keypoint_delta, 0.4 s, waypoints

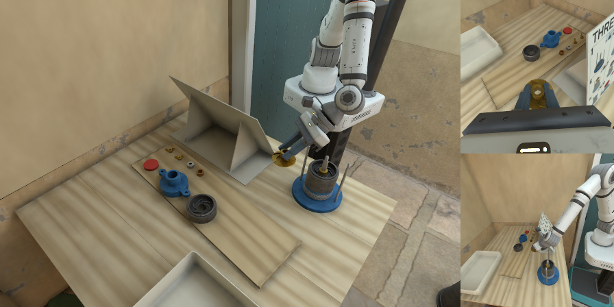R 162 575 639, -70 70 -13, -17 1 99, 26. Base. Camera 778, 0 67 74, 100 0 0

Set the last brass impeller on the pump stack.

R621469569533501460526501402
